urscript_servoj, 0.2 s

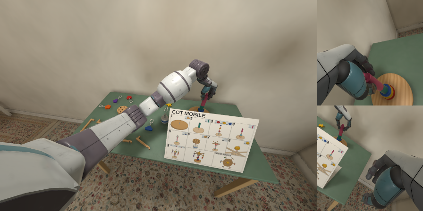R joints 73 84 -28 120 86 -69 12, 617 -408 362, 0 0 -100, 92 38 0, 38, tips 21 29 153, 34 87 154, 9 87 154. L joints 82 17 -34 81 43 -81 -3, 897 53 187, 1 1 -100, -81 58 0, 19, tips 22 -40 152, 33 -79 154, 9 -79 154. Torso joints 409. Base. Head 30 42. Camera 218 42 646, 64 37 -67, 50 -87 0
servoj([1.2817, 1.4597, -0.4968, 2.0993, 1.5090, -1.2126, 0.2161]) # right
rq_move(173) # right
set_thumb([0.021, 0.029, 0.153]) # right
set_index([0.034, 0.087, 0.154]) # right
set_middle([0.009, 0.087, 0.154]) # right
servoj([1.4280, 0.3042, -0.5946, 1.4207, 0.7541, -1.4052, -0.0491]) # left
rq_move(215) # left
set_thumb([0.022, -0.040, 0.152]) # left
set_index([0.033, -0.079, 0.154]) # left
set_middle([0.009, -0.079, 0.154]) # left
set_torso([0.409])
set_base([0.000, 0.000, 0.0000])
set_head([0.5244, 0.7349])

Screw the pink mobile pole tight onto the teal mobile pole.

servoj([1.4672, 0.3057, -0.5886, 1.3199, 0.9628, -1.4086, -0.3729]) # left
rq_move(249) # left
set_thumb([0.023, -0.062, 0.145]) # left
set_index([0.032, -0.068, 0.151]) # left
set_middle([0.008, -0.068, 0.150]) # left
